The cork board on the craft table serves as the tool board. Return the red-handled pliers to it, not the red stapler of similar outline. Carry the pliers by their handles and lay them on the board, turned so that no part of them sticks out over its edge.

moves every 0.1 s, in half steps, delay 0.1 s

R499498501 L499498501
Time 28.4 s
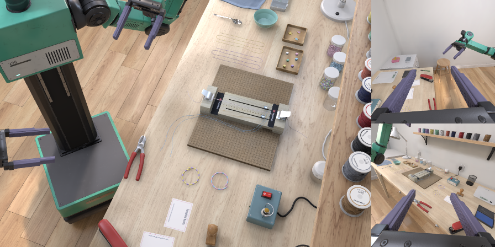C557 R413728386590532531533499405080e310740409 L463694445465529411407495536080e474744521

L500508497501500499500
L501524487504500499500
L504546476507498496500
L506566466511498494500
L507582459514498494500
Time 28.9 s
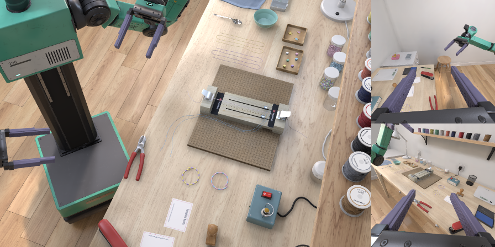C557 R413727386590532531533500405080e310740409 L464700441465532412406495535080e473746521

L506594455516496493500
L503600458517496491500
L500602460518496490500
L500602463518494490500
L499602465520494491500
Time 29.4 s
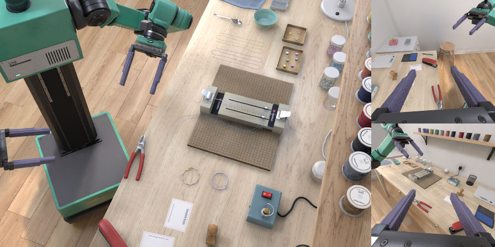C557 R413727386589532531533500405080e310740409 L466728429471548417405497531080e466751524

L496604467520494491500
L493606470520494491500
L491608475521494493500
L489608477523492491500
L489608480523492491500
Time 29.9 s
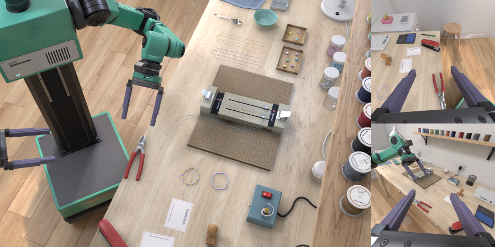C557 R413727386590532531533500405080e310740409 L464757420479564427404498526080e464751527

L487606484523494491500
L486606489525494491500
L484606490527494493500
L486600494527494493500
L487586499524496493500
